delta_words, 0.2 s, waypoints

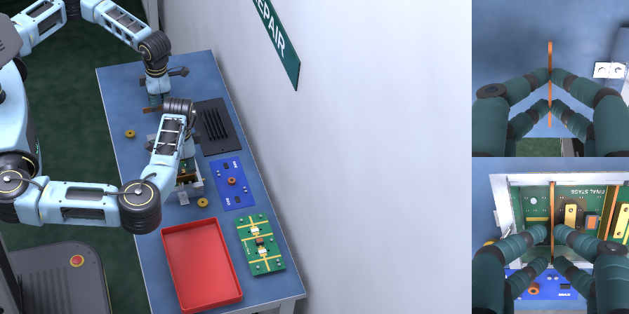R -94 1483 1201, 3 100 1, -27 0 96, 5, tips 18 -11 131, 19 10 131, -19 10 130, -19 -10 131. L -173 1484 1431, 0 100 0, 27 0 -96, 0, tips 19 6 130, 19 -7 131, -19 -7 130, -19 6 130. Base. Camera 2349, 2 77 64, 100 -3 0

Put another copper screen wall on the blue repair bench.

R left 12 down 13 near 1 tipnear 1 tipleft 2 open 1t500500500i500500500m500501500r500499500 L left 8 down 28 away 24 tipaway 0t500486493i500522487m500522487r500479488 B500500500
